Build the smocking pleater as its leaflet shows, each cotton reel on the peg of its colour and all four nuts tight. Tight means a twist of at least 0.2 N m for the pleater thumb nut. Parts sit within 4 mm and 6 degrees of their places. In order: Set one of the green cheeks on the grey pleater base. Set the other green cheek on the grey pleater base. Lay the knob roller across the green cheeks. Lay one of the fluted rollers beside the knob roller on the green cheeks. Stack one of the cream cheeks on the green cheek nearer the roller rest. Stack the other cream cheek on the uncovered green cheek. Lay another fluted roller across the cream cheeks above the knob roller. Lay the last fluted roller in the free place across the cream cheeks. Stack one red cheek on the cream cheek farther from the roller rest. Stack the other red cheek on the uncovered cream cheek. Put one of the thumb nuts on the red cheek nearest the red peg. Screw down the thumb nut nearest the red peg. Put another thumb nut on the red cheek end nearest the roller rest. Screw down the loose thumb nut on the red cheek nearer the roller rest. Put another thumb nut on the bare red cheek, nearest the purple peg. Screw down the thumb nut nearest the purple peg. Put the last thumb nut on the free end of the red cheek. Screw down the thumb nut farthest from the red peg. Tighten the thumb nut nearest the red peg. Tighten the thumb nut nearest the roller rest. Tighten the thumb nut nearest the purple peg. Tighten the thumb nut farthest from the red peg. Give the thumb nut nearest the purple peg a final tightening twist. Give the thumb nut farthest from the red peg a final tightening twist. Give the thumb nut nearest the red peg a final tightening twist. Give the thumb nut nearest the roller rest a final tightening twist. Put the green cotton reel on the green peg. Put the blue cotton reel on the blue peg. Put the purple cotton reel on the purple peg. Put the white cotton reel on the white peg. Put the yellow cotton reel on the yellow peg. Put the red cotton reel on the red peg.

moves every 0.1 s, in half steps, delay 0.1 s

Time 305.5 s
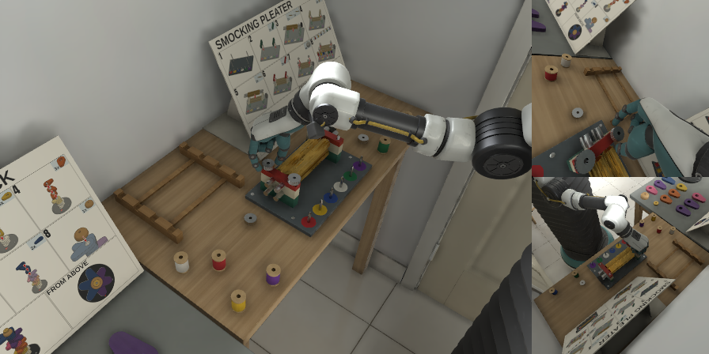C545 R507672431500600499401500511010t500530625i529565626m507545569r490542562l478540556e605629402

Rt512515498i493485496
Rt513509499i493489496
hold
Rt513509499i493489496
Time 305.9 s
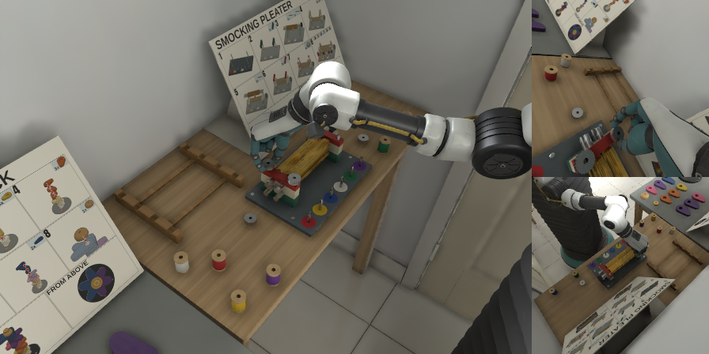C545 R506672431500600499401500511001t501536624i529559625m507545569r490542562l478540556e605629402

Rt513510497i494489495
Rt513512496i494488495
Ri494487495
Rt512514495
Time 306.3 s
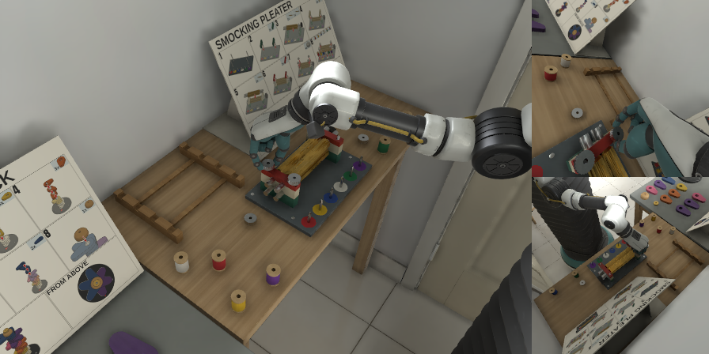C545 R506672431500600500401500510007t507532625i524563626m507545569r490542562l478540556e605629402

Ri496486495
Rt509516495i497485495
Rt503500500i496501500
Rt501497500i498503500
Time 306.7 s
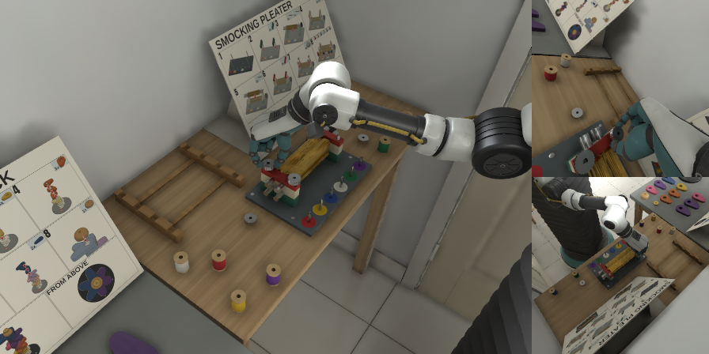C545 R506672431500600500401500510010t514530625i517565626m507545569r490542562l478540556e605629402

Rt500495499i500504499
Rt497497499i503503499
Rt491499500i508500500
Rt486504500i513496500
